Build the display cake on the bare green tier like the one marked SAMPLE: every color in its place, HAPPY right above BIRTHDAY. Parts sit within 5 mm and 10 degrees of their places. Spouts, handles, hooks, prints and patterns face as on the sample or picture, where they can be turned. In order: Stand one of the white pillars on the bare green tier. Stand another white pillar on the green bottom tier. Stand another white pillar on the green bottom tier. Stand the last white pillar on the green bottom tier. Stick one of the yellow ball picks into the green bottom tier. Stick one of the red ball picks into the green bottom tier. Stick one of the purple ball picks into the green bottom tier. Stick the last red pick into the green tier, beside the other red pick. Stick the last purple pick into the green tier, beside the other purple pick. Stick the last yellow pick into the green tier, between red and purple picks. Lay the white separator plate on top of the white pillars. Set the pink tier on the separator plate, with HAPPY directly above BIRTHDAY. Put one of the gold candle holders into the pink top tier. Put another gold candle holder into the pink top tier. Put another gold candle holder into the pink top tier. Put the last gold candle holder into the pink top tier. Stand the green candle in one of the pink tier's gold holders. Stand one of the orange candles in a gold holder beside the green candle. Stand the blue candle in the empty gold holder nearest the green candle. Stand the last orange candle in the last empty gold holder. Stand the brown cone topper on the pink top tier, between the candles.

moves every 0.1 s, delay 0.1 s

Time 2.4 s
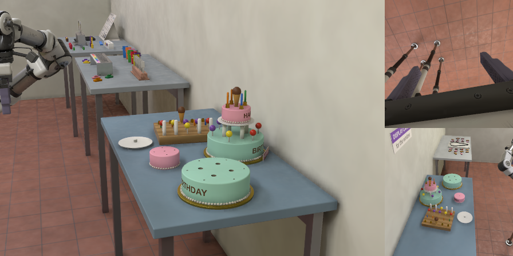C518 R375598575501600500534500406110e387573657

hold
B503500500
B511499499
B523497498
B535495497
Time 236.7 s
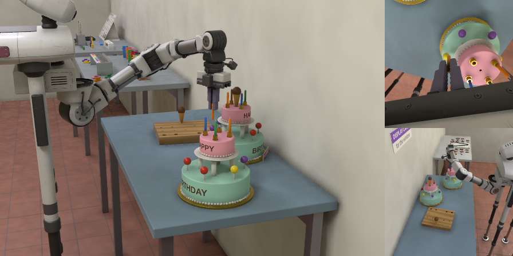C518 R523618646500600501578500438007e467585714

R511498466
R507502478
R504502489
hold
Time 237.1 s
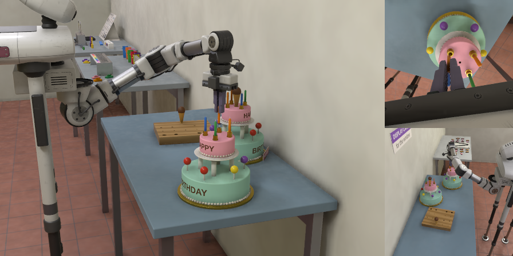C518 R527617633501600500578500438007e473584701

hold
R500501501
R500503501
R500506501
R500507500
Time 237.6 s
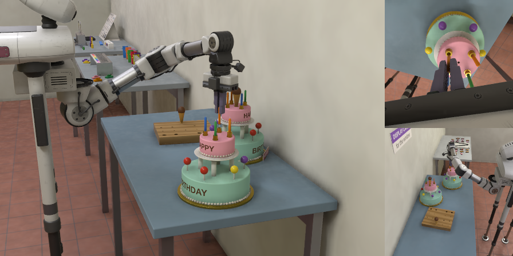C518 R527617633501600500578499438007e473585700

R500506500
R500504500
R500504500
R500504500
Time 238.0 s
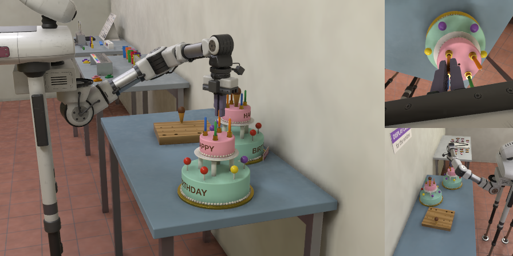C518 R527620633501600500578500438007e474586701

R500505500
R500507500
R500509500
R501510500
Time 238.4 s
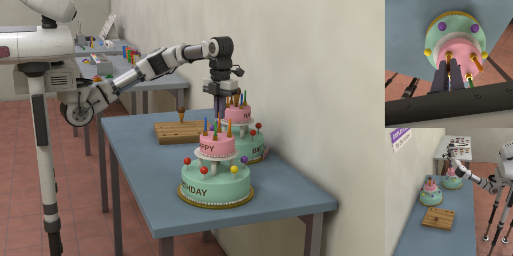C518 R527621633501600500578499438007e474587701

R501510500
R500508500
R500506500
hold
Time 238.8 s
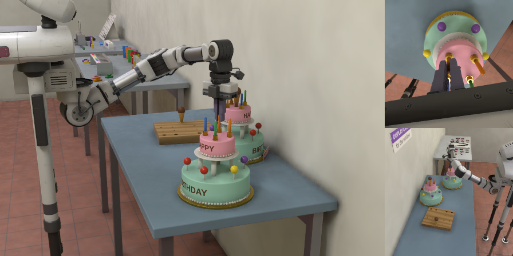C518 R527624633501600500578499438007e474587702

hold
R501501500500500500500
hold
hold
hold
R500500500
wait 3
